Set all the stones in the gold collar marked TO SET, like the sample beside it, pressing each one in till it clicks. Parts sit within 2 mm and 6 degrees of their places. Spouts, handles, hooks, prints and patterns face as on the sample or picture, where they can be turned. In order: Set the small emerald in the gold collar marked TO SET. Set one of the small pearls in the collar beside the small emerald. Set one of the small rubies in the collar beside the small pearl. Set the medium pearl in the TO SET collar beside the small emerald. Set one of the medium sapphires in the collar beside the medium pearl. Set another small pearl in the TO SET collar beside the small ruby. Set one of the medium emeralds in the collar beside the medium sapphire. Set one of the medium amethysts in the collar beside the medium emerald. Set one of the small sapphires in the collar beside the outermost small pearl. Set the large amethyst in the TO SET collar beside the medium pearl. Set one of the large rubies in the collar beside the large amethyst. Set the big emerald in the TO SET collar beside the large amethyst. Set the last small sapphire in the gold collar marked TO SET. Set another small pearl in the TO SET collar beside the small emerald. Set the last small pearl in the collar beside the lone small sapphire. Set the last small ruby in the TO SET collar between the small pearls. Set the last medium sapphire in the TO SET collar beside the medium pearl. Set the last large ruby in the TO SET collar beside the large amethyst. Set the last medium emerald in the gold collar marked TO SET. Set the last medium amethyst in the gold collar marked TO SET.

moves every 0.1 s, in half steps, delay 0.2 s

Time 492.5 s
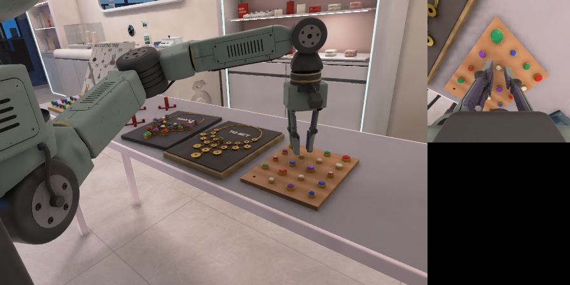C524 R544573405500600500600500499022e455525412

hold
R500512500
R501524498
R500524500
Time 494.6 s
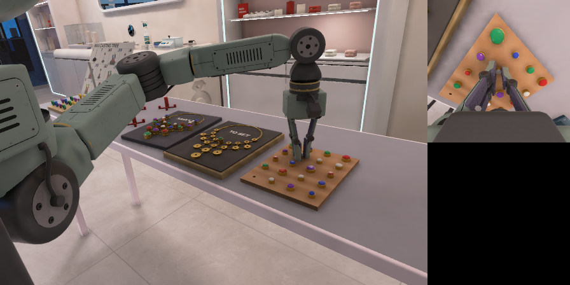C524 R544577405500600500600500499010e455526413

R461454523
R438460538
R424476544
R417490550
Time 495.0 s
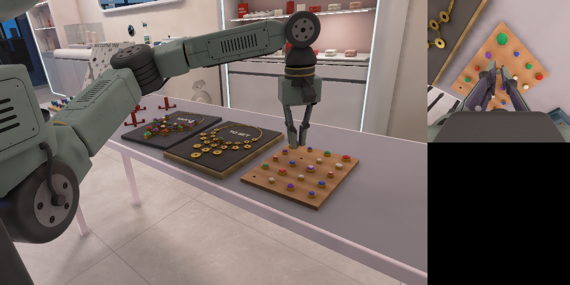C524 R540569407500600500600500499010e451523413

R414498551
R414500551
R414500551
R414500551
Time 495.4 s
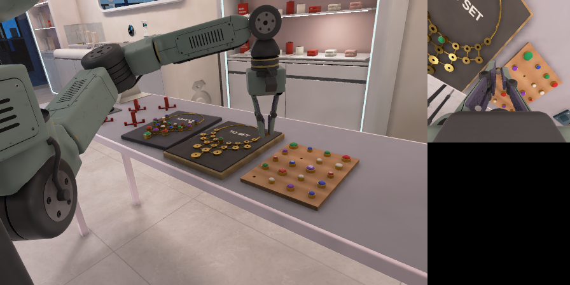C524 R522566418501600500600499499010e433522416

R417502550
R423502546
R434504538
R449508530
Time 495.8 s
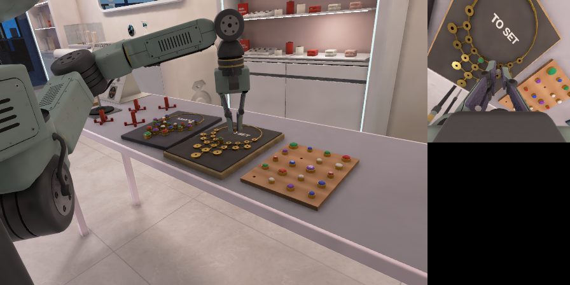C524 R504566429501600500600499499010e416524416

R468514520
R487516509
R496510503
hold
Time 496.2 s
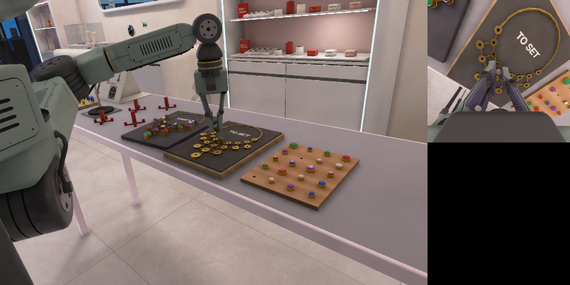C524 R493567435500600500600500499010e407526415

hold
R501512498
R503526499
R502526501
